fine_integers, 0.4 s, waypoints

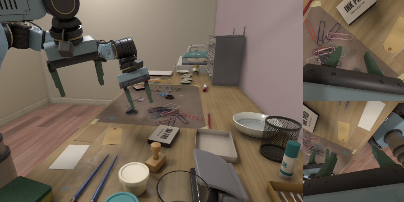R 483 55 185, -10 28 -95, -63 -76 -16, 94. L 563 261 74, 35 -8 -93, -76 -61 -23, 60. Camera 843 -338 312, -35 88 -33, 93 37 -2
48274,5477,18547,-27311,9542,2782,9400,56271,26057,7429,-26954,13421,-5462,6028

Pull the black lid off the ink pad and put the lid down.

50603,4604,14491,-23184,14511,4145,9400,62426,22128,6969,-29048,7424,-8046,6028
